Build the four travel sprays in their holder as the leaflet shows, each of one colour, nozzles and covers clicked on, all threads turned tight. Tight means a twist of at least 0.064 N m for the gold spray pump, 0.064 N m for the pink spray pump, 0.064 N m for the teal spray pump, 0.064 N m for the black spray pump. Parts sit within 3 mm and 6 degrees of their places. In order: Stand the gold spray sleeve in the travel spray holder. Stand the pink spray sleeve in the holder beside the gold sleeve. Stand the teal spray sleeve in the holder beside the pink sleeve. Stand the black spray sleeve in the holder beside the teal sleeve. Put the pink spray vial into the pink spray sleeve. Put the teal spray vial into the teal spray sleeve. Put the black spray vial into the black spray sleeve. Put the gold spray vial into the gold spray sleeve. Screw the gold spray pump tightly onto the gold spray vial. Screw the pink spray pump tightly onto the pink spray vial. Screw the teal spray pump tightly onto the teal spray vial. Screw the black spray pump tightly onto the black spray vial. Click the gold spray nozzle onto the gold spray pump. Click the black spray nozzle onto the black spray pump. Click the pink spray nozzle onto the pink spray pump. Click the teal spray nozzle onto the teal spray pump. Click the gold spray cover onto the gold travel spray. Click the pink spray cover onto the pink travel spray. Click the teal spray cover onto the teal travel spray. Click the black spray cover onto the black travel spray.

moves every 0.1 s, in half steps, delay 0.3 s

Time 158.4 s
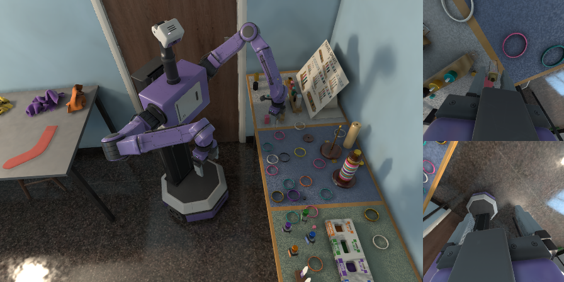C550 R479741420500600500441500419094e397700418 L571803535500600500435500424020e537694590

L500480500
L500456500e487486518
L501420503e473474529
L507392508500498500500e463468540
L524376529500492500500e456468550
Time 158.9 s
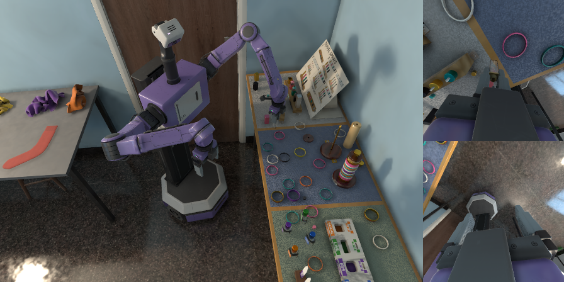C550 R480741420500600500441500419094e397700418 L571802535500600500435500424020e536693591

L545374555502486501500e457474557
L568394585502478501500e465488559
L585420609502472501500e476502555
L593454626500468500500
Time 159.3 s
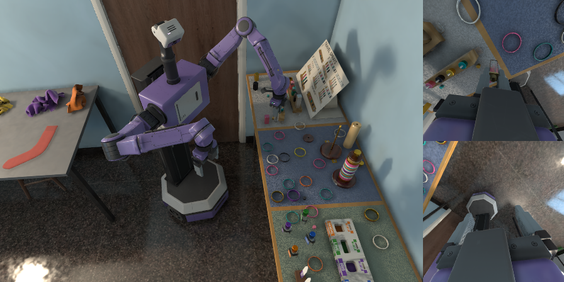C550 R479741420500600500441500419094e397700418 L572787536500600500436500423020e532689596

L593478635500468500500
L587494639500468500500e500526542
L579498642502468501500e503528539
L568500645503466499500e501530540
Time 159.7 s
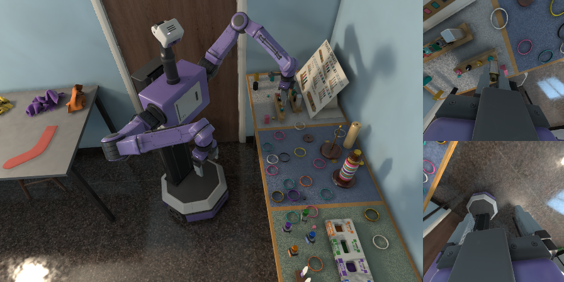C550 R479741420500600500441500419094e397700418 L586772555500600499450500414020e527689608

L559502650503466499500e497528539
L551502655503466499500e496522531
L543502657502466501500e495504511
L534500662502466501500e498488490
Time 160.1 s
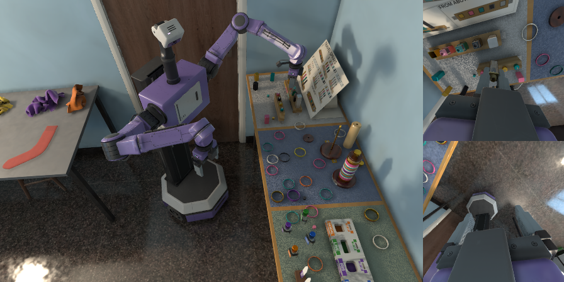C550 R479741420500600500441500419094e397700418 L598771575500600499464499407020e527693613

L527504661503466499500e506484474
L521518652503470499500e516496472
L515538636503474499500e525512476
L512558601501480498500e528526489
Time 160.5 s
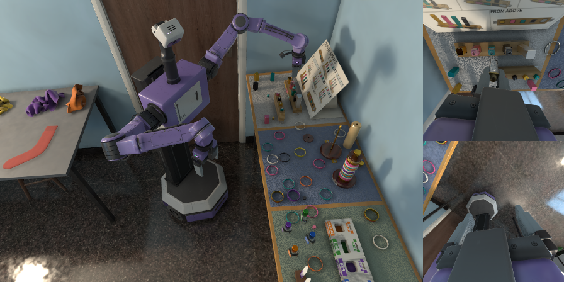C550 R479741420500600500441500419094e397700418 L606772600499600499483499401020e526695617

L507572565e524532500
L505564531501494498500e517528506
L501546512
L499524502
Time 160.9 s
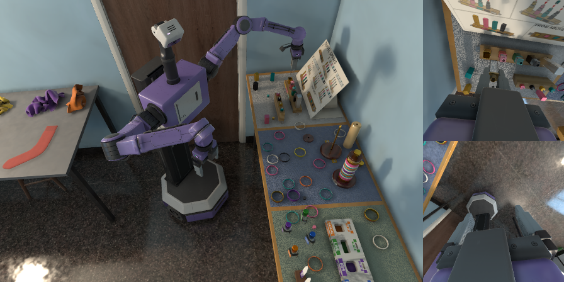C550 R479741420500600500441500419094e397700418 L608776623499600500499500400020e530696613

L498510499
hold
hold
L497504501500500500506
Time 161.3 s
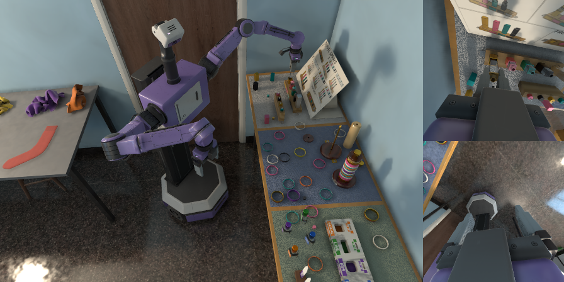C550 R480741420500600500441500419094e397700418 L609786627500600500501500400020e532700614

L496510500
L496524500
L497540501
L499556502
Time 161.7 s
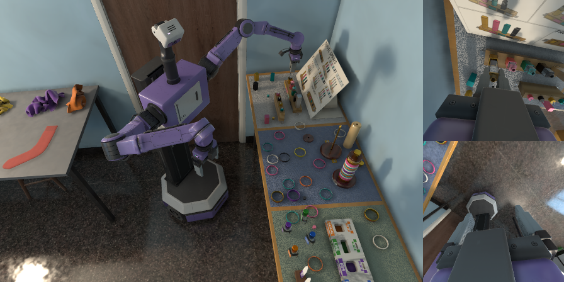C550 R479741420500600500441500419094e397700418 L609786627500600500501500400020e532700614

L499566502
L500560500
L500548500
L498528499
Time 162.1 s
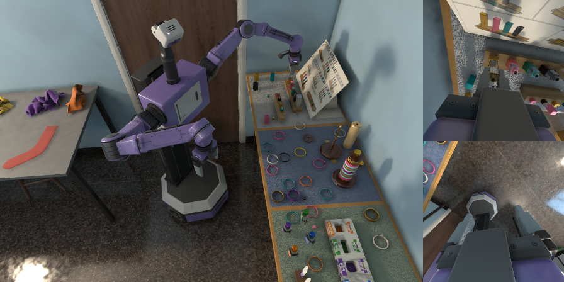C550 R479741420500600500441500419094e397700418 L608792627500600500501500400020e533702614

hold
hold
L500500500
hold
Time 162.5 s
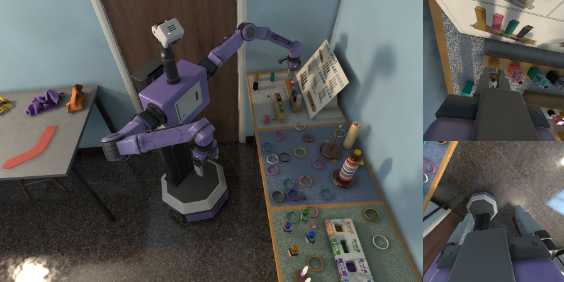C550 R479741420500600500441500419094e397700418 L608801627500600500501500400020e535706615

hold
L500500500500500500511
hold
hold
hold
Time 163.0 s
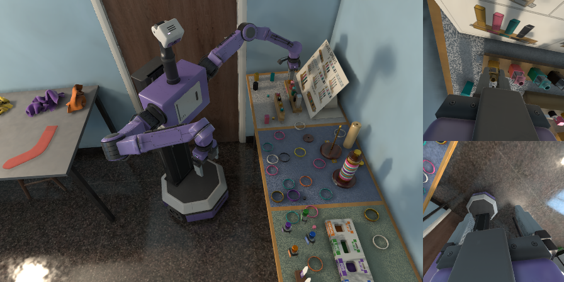C550 R479741420500600500441500419094e397700418 L608801627500600500501500400020e535706615

L500486500
L500464500
L500444500
L499434497
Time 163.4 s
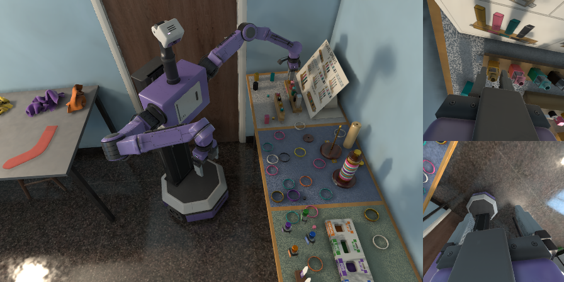C550 R479741420500600500441500419094e397700418 L608801627500600500501500400031e535706615

L492444480500492500500
L481466456499480502500
L467486420499462502505e482446463
L453496385500446500500e482434440
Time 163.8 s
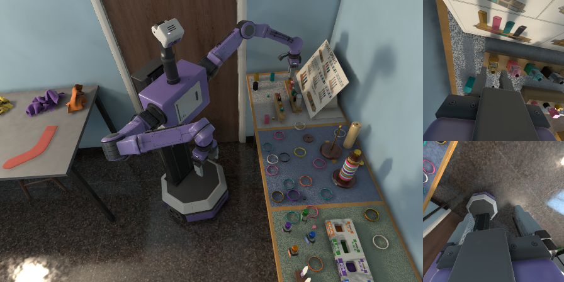C550 R479741420500600500441500419094e397700418 L608791627500600500502500400031e533701613

L443498358500434500500
L437498344500426500500
L434500340500424500500
L432500339499424502500
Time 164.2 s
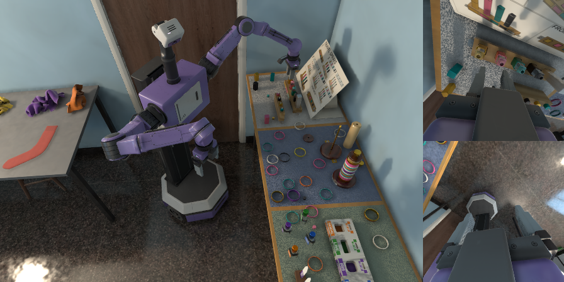C550 R480741420500600500441500419094e397700418 L602790610500600500528500404036e530691605

L433502342499426502500
L437500344497426501500
L443504364498436499500
L457510395498450499500
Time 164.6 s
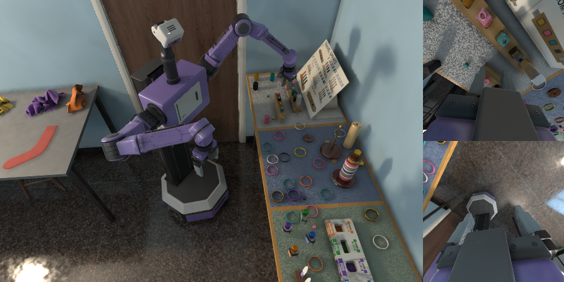C550 R479741420500600500441500419094e397700418 L592789587500600501562500421036e527683590

L472514433499468502500
L488510465
hold
hold
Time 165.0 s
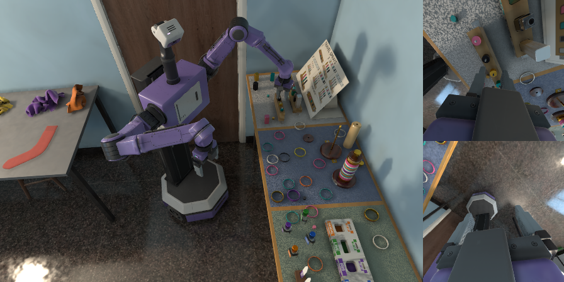C550 R479741420500600500441500419094e397700418 L583790566501600501585500447036e522678572

hold
L498500499
L500504500
L499524502
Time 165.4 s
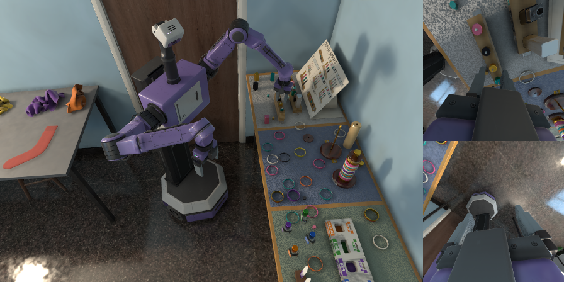C550 R479741420500600500441500419094e397700418 L582791563499600500587501451036e522678568

L500544504
L500548504
L501536503
L500518500499500497500
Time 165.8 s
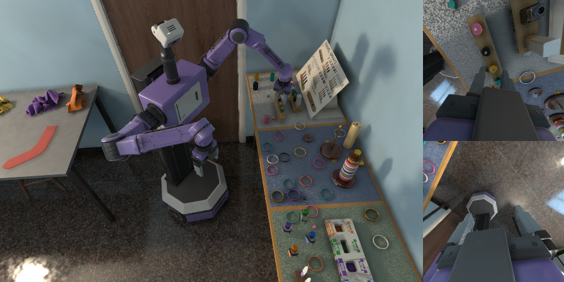C550 R479741420500600500441500419094e397700418 L582794563499600500587501451036e523680568

L498508499499500497464
L498502499
L500500500500500500500
hold
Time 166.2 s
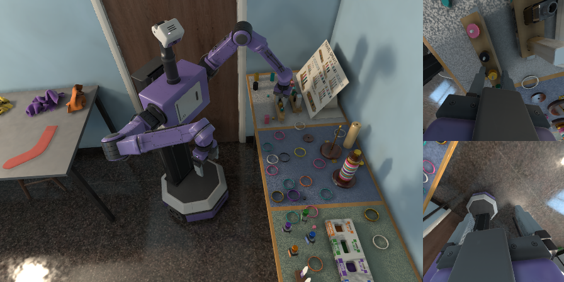C550 R480741420500600500441500419094e397700418 L582799564500600500587500451035e526682568

L500496500500498500500
L500476500500488500500e488490503
L500450500500474500500
L500414500500454500500
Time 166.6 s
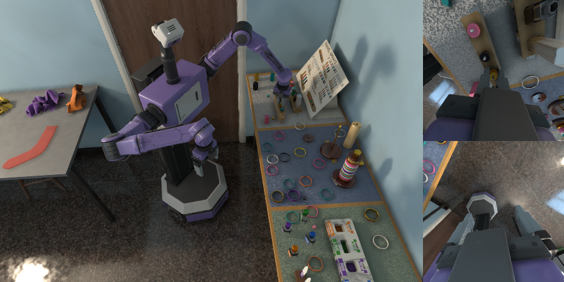C550 R479741420500600500441500419094e397700418 L582799564500600500587500451018e526682568

L500388500500438500500
L502380505500428500500
L506390516500424500500
L519422544500424500500
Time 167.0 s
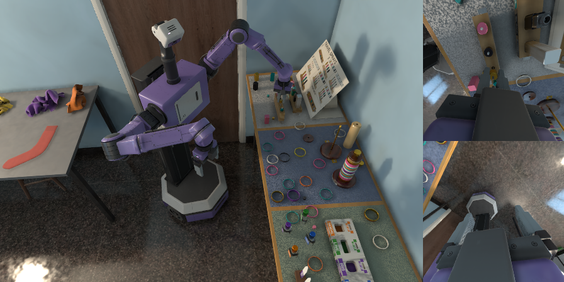C550 R480741420500600500441500419094e397700418 L582787564500600500596500471018e519677567

L532458577499424502500
L550484614499424502500
L559498641500424500500
L564500654500424500500
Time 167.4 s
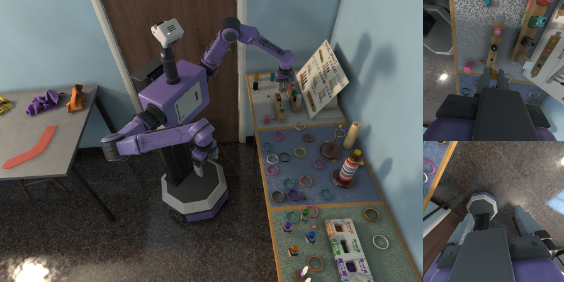C550 R479741420500600500441500419094e397700418 L584773567501600500600499509018e512674564

L564500659501424498500
L564500659503424499500
L564502659503426499500
L563502652503428499500
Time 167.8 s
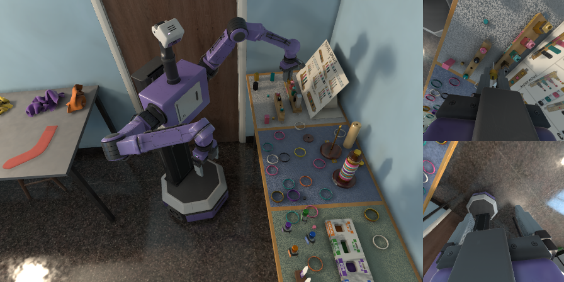C550 R480741420500600500441500419094e397700418 L594772590500600499586501551018e520677569

L557504640501432498500
L542508606501446498500
L527516568501464498500
L513524533501482498500
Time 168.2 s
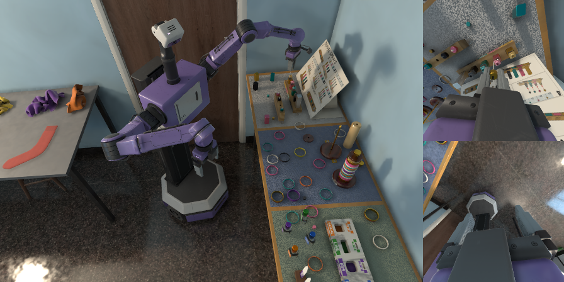C550 R479741420500600500441500419094e396700418 L604772615500600500557501582018e532686580

L506526512
L501520503
hold
L500504500500500500500
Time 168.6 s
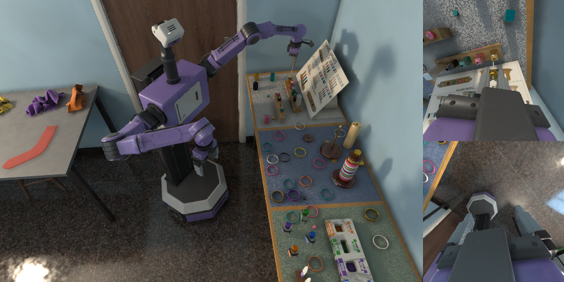C550 R479741420500600500441500419094e397700418 L609775627500600500539500592018e538694588

hold
hold
hold
L497502501500500500504
L495508502
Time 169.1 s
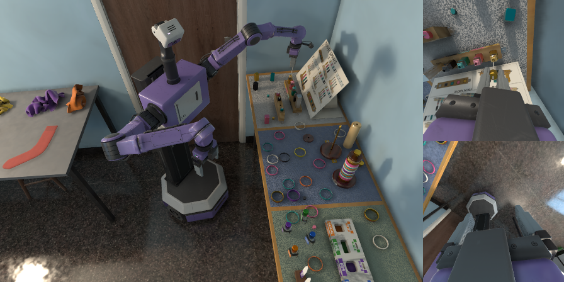C550 R479741420500600500441500419094e397700418 L609777627500600500539500592018e539696589

L495522502
L497538501
L499558502
L500570500
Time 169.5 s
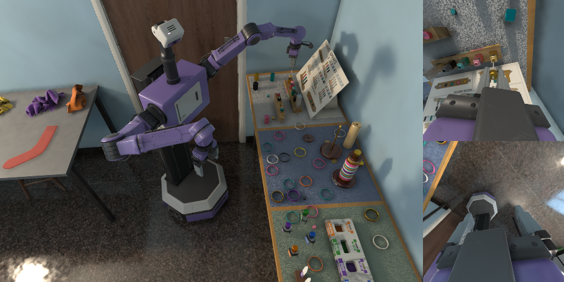C550 R479741420500600500441500419094e397700418 L608778627501600500538500592019e539696589

L499572502
L500564500
L500548500
L500534500500508500500
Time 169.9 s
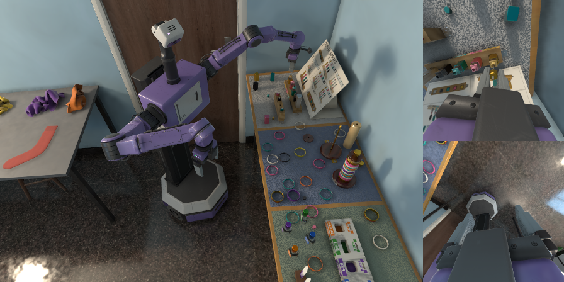C550 R479741420500600500441500419094e397700418 L608787627500600500539500592019e541699589

L500520500500550500500
L500508500500598500500
L500502500500634500500
L500502500500650500500
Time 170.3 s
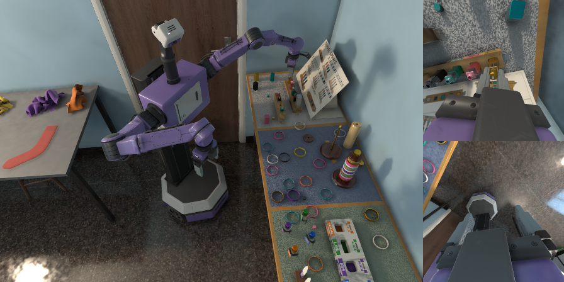C550 R479741420500600500441500419094e397700418 L608795627500600500545500590019e543703590

L502502501500654500500
L502502501500656500500
L502500501499656502500
L500500500499656502500
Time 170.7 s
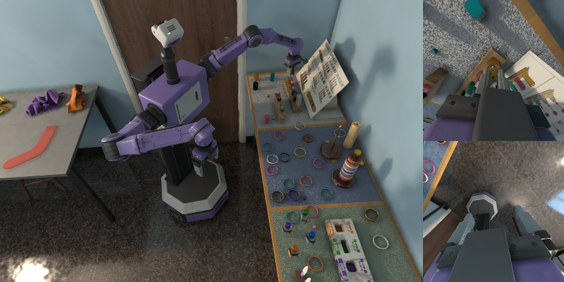C550 R479741420500600500441500419094e397700418 L608795628500600500591500541019e542702594

L500500500500654500500
L501500498500654500500
L499500497500656500500
L499500497500656500500e481512553
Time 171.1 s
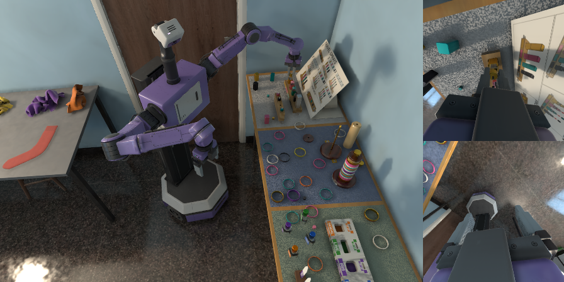C550 R479741420500600500441500419094e397700418 L609795628500600500589500454019e539701601

L498500499500656500500
L498500499500654500500
L498500499500654500500
L499500497502656501500
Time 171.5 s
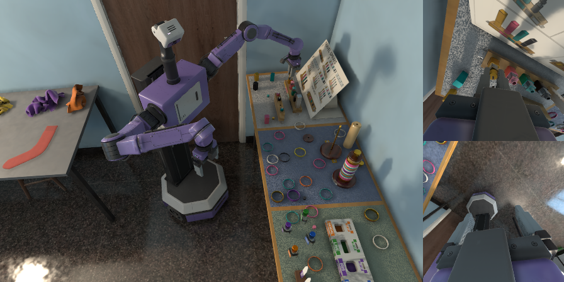C550 R479741420500600500441500419094e397700418 L609796627500600500520500402019e536702608

L499500497502656501500
L498500499500656500500e492510521
L498500499499654502500e498506510
L498500499499654502500e500500500
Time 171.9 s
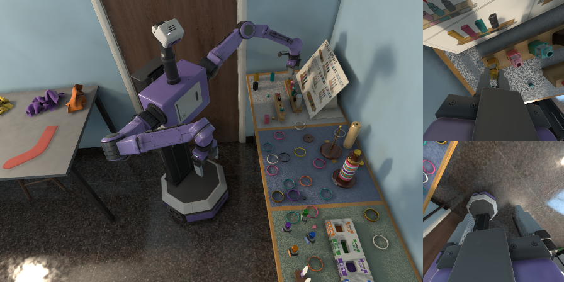C550 R479741420500600500441500419094e397700418 L609796627500600500436501423019e533705617

L498500499502656501500e501498498
L498500499500656500500e500498500
L497498501500656500500e503498499
L497498501499656502500e498498499
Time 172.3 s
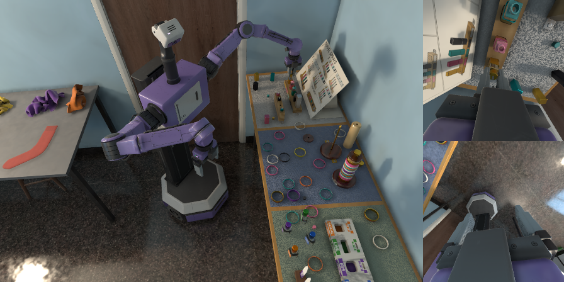C550 R479741420500600500441500419094e397700418 L608796627500600500401500512019e532706619

L499498502500656500500e497504507
L499498502500648500500
L500500500500606500500
L500500500500558500500
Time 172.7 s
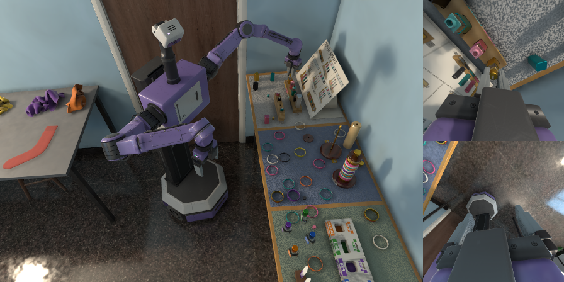C550 R480741420500600500441500419094e397700418 L608796627500600500447500585019e532706620

hold
hold
hold
hold
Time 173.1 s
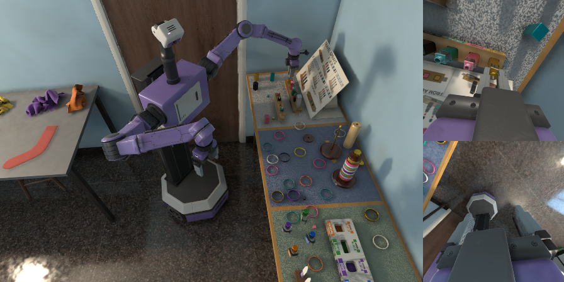C550 R479741420500600500441500419094e397700418 L608796627500600500491500600019e531708622

L498500499500500500510
hold
hold
hold
L500500500500474500500
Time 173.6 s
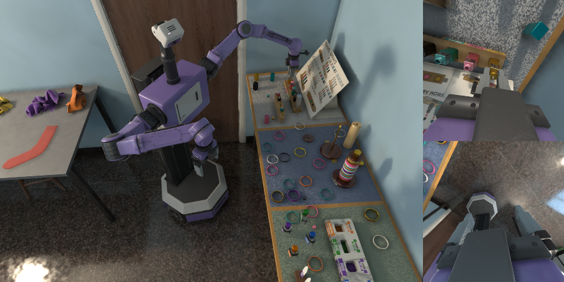C550 R479741420500600500441500419094e397700418 L608796627500600500491500600029e531708622

L500500500500426500500
L500500500500380500500
L501498498500354500500
L501498498500346500500
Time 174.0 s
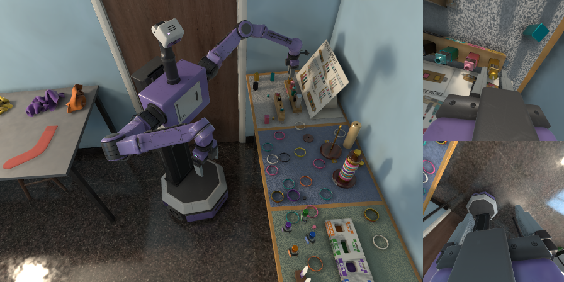C550 R479741420500600500441500419094e397700418 L608796627500600500485500599029e531707622

L503498499500346500500
L502498501500346500500
L502500501500346500500
L502500501500344500500
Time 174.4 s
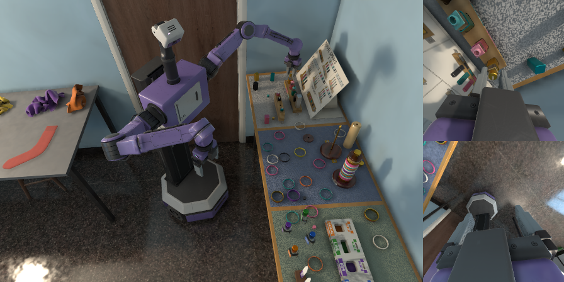C550 R479741420500600500441500419094e397700418 L608796627500600500412500548029e534703613

L500500500500344500500
L500498500500344500500
L500498500500346500500
L502500501500346500500
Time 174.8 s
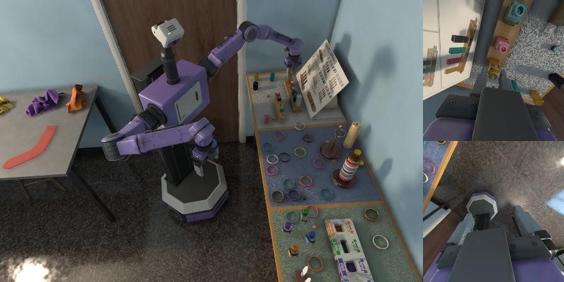C550 R479741420500600500441500419094e397700418 L609796627500600500408500462029e538701605

L502500501500346500500
L501500503500344500500
L499500502500344500500
L500498500500344500500
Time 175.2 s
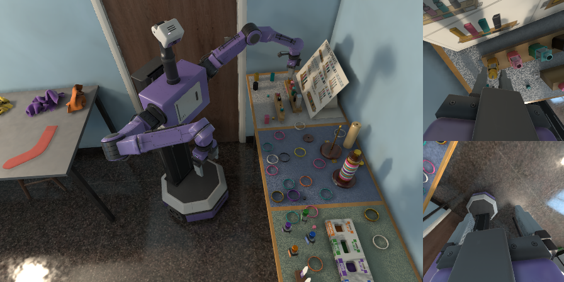C550 R479741420500600500441500419094e397700418 L609796627500600500472500404029e540702598

L498500499500346500500
L497500501500346500500
L497500501500346500500
L499500502500344500500e512516466
